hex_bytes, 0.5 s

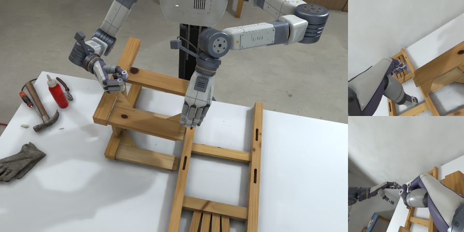R -132 683 594, 100 1 -9, -9 3 -100, 0, tips 35 65 102, 21 42 63, 5 40 64, -10 38 59, -22 37 54. L 45 718 502, -15 99 5, 22 -2 98, 84, tips 15 3 124, 21 -96 125, 4 -97 126, -13 -97 121, -27 -94 107. Base. Camera 1887, 0 83 55, 100 0 0

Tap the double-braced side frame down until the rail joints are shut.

7AA80E7FD7F380E7BEFFF8008008008008008008008008008008008008008008008018007FA800800800203800800800800800800800800800800800800800800800800800800
